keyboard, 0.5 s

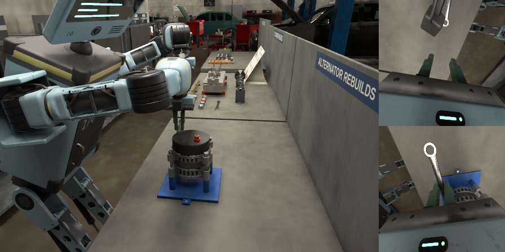R -46 397 961, -1 100 0, 99 1 -10, 13. L -37 284 1114, 0 100 0, -99 0 13, 40. Base. Camera 1397, -1 38 92, 100 2 0

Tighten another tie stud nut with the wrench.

R> d8 s1 e6 x13
